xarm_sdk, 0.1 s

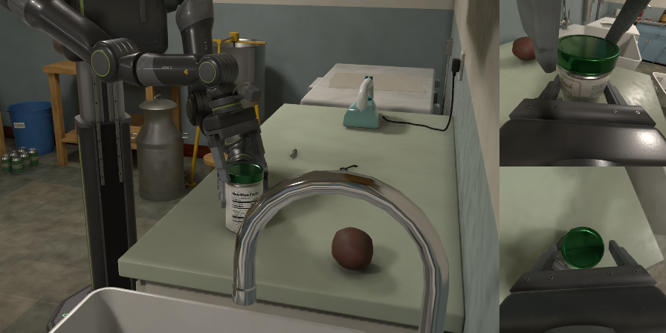R 703 83 129, 32 12 -94, 34 -94 0, 100. L 706 83 59, 88 -41 -24, -42 -91 0, 76. Camera 1731 -451 549, -83 44 -34, 47 88 0
right.set_servo_cartesian([702.7, 83.1, 129.4, -180.0, -19.8, 19.8])
right.set_gripper_position(773)
left.set_servo_cartesian([705.8, 83.3, 59.4, 179.9, -76.1, -24.9])
left.set_gripper_position(590)

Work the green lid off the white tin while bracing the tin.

right.set_servo_cartesian([703.4, 83.3, 128.1, -180.0, -19.9, 19.9])
right.set_gripper_position(541)
left.set_servo_cartesian([705.8, 83.5, 59.4, 179.9, -76.1, -24.9])
left.set_gripper_position(489)
